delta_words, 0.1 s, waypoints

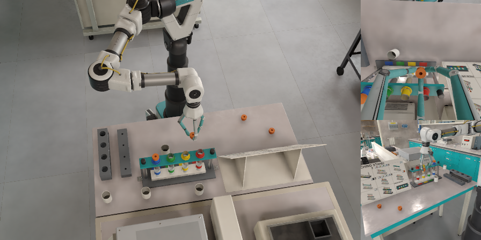R 70 1438 881, 3 99 -15, 95 -8 -32, 24, tips 0 -20 199, 17 9 199, -15 8 199. Base. Camera 1624, 1 83 56, 100 -1 0

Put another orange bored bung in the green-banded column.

R left 61 up 35 near 66 tipnear 3 close 15t500510498i487493495m513492496 B500499500
